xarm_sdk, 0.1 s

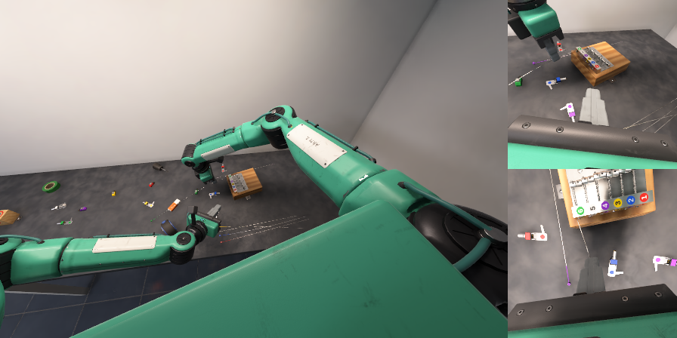R 636 -26 60, 0 -24 -97, -100 3 0, 0. L 460 -6 114, 65 -60 -47, -68 -73 0, 0. Base. Head -22 51. Camera 127 -27 751, 57 -24 -78, -38 -93 0
right.set_servo_cartesian([636.0, -26.1, 60.4, -179.8, -13.9, -91.5])
right.set_gripper_position(0)
left.set_servo_cartesian([459.7, -6.1, 114.1, 179.8, -62.1, -42.7])
left.set_gripper_position(0)
base.move(0.0, 0.0, 0.0)
head.move(-22.1, 51.4)

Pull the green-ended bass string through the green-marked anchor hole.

right.set_servo_cartesian([634.1, -24.6, 60.1, -179.1, -17.9, -94.2])
right.set_gripper_position(2)
left.set_servo_cartesian([459.7, -6.2, 114.1, 179.9, -62.0, -42.9])
